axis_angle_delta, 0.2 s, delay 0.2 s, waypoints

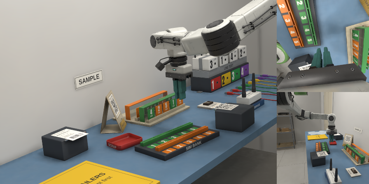R 667 232 138, 0 0 -100, 100 8 0, 10. Base. Camera -553 1436 607, 75 -61 -25, -65 -76 -8

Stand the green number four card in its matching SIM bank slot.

position: 9.1 1.4 -1.0; rotation: 0.27 -0.22 0.94 0.3; gripper: 1.0
base: 0.0 0.0 0.0
